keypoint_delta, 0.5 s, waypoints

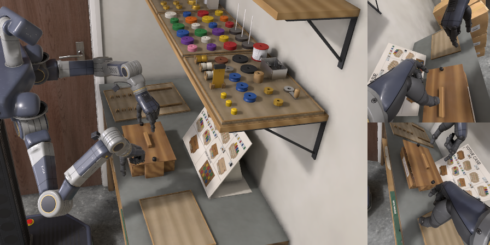R -152 1054 1234, 0 100 0, 47 0 88, 42, tips 15 8 124, 15 86 126, 7 43 74, -10 40 66, -21 39 60. L -105 994 1442, 1 100 0, -68 0 74, 51, tips 15 -2 124, 15 -92 125, 6 -44 74, -10 -40 66, -22 -39 60. Base. Camera 2026, 3 56 83, 100 -5 0

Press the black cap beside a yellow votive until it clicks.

R501500500501500503498501495t500500500i500500500m500500500r500500499l501500499 L482502537499499500498500500t500500500i500499500m500500500r500500500l500500500 B500500500
